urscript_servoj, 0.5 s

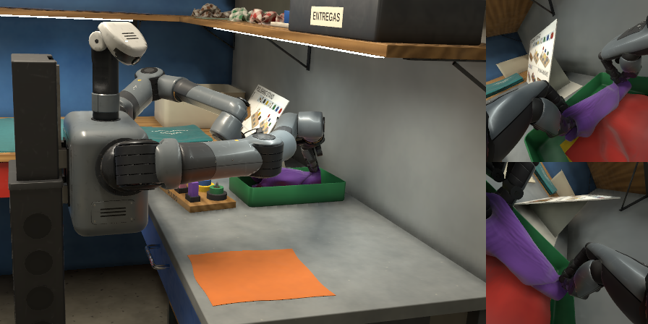R joints 90 17 -70 60 84 -40 -19, 707 194 81, 38 12 -92, 22 95 21, 0, tips 14 42 121, 23 46 123, 6 54 122, -14 43 56. L joints 94 80 -84 124 -127 94 -48, 544 229 69, 43 -2 -90, -45 -87 -19, 0, tips 17 -36 123, 24 -50 125, 6 -45 123, -14 -43 56. Torso joints 458. Base. Camera -149 -1466 549, 34 91 -24, 94 -34 5
servoj([1.5740, 0.2902, -1.2141, 1.0464, 1.4701, -0.7029, -0.3391]) # right
rq_move(255) # right
set_thumb([0.014, 0.042, 0.121]) # right
set_index([0.023, 0.046, 0.123]) # right
set_middle([0.006, 0.054, 0.122]) # right
set_ring([-0.014, 0.043, 0.056]) # right
servoj([1.6323, 1.3946, -1.4604, 2.1559, -2.2113, 1.6330, -0.8353]) # left
rq_move(255) # left
set_thumb([0.017, -0.036, 0.123]) # left
set_index([0.024, -0.050, 0.125]) # left
set_middle([0.006, -0.045, 0.123]) # left
set_ring([-0.014, -0.043, 0.056]) # left
set_torso([0.458])
set_base([0.000, 0.000, 0.0000])

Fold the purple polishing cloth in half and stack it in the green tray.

servoj([1.6355, 0.2077, -1.1791, 0.9242, 1.5040, -0.7418, -0.3787]) # right
rq_move(254) # right
set_thumb([0.020, 0.066, 0.109]) # right
set_index([0.022, 0.031, 0.116]) # right
set_middle([0.006, 0.046, 0.118]) # right
set_ring([-0.013, 0.043, 0.056]) # right
servoj([1.6550, 1.4513, -1.4332, 2.1532, -2.1697, 1.6193, -0.8956]) # left
set_thumb([0.021, -0.069, 0.108]) # left
set_index([0.023, -0.031, 0.115]) # left
set_middle([0.006, -0.034, 0.116]) # left
set_ring([-0.013, -0.042, 0.057]) # left
set_base([0.000, 0.000, 0.0001])
